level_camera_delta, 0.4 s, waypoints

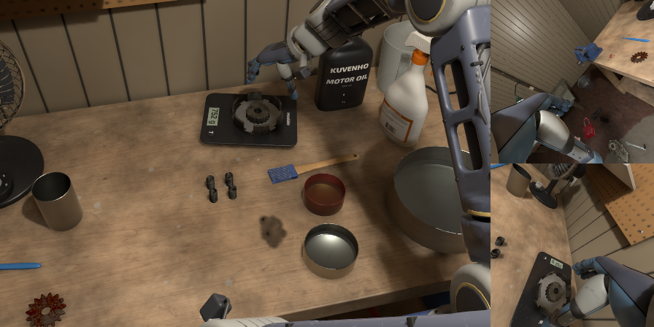R 56 691 817, 0 100 1, -85 0 52, 81, tips 12 -11 103, 18 89 104, 3 90 106, -11 90 102. L -104 584 133, 0 100 0, 98 0 21, 81, tips 13 10 103, 18 -89 104, 3 -89 105, -11 -90 102. Camera 857, 0 75 66, 100 0 0

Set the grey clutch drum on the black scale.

R502498496499500500500t500500500i500500500m500500500r500500500 L500500500500500500500
